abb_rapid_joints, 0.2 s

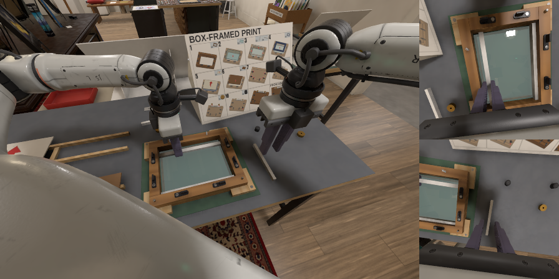R joints 109 12 -105 88 -71 80 32, 449 -6 77, 0 0 -100, 65 -76 0, 30. L joints 88 64 -88 127 -90 91 14, 355 251 25, 0 0 -100, -76 -65 1, 11. Torso joints 310. Base. Camera 139 34 425, 58 28 -77, 44 -90 0
T_ROB_R: MoveAbsJ [108.9,11.6,-104.7,88.3,-70.7,80.2,31.7], vmax, fine, tool0;
T_ROB_R: g_MoveTo 30.1;
T_ROB_L: MoveAbsJ [88.3,63.9,-88.3,127.4,-90.2,90.6,14.1], vmax, fine, tool0;
T_ROB_L: g_MoveTo 11.0;
Set_torso [310.4];
Set_base [0.0,0.0,0.0];

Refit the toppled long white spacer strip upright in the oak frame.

T_ROB_R: MoveAbsJ [109.0,12.1,-104.0,87.9,-69.7,80.4,32.5], vmax, fine, tool0;
T_ROB_L: MoveAbsJ [88.7,63.9,-87.9,127.4,-89.5,91.2,14.1], vmax, fine, tool0;
T_ROB_L: g_MoveTo 8.2;
